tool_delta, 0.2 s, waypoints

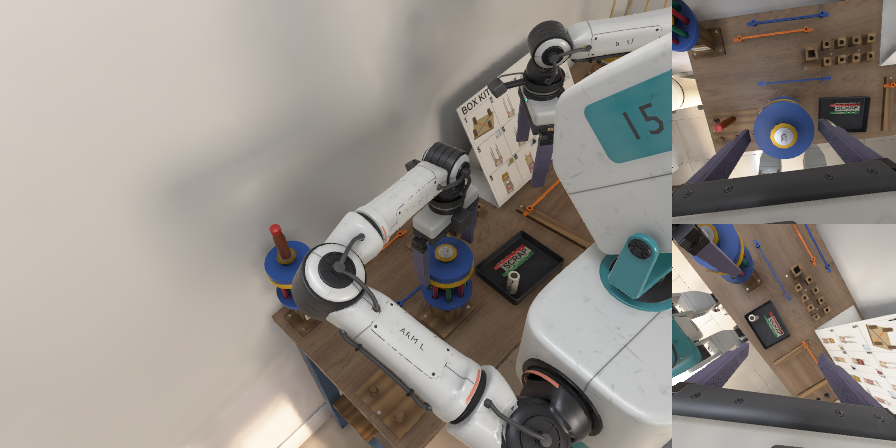R 275 758 773, 0 100 0, 2 0 100, 128. L 79 839 601, 0 100 0, 73 0 68, 128. Base. Camera 1806, -13 75 65, 99 17 0

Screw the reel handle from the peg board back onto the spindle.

L500500488500500495500 B500500500
